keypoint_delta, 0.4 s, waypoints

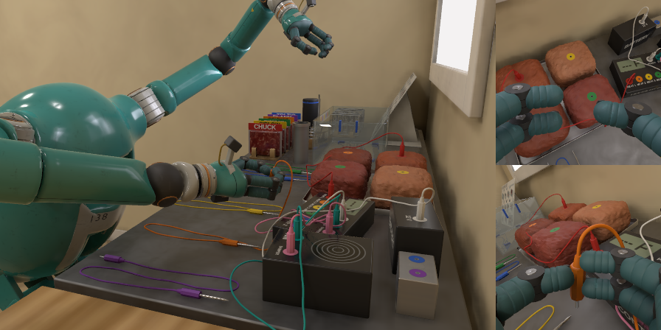R 51 224 770, 83 9 55, 51 27 -82, 3, tips 0 -11 129, 12 9 131, -12 9 130. L 184 -3 1073, 49 67 -56, -75 0 -66, 22, tips 0 20 130, 12 -19 131, -12 -20 131. Base. Camera 346, 0 26 97, 100 1 0

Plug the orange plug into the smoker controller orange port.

R572498566543500415527486416t500519486i500484489m500482489 L500500500503499502496499496t500501500i500499500m500500499 B500500500
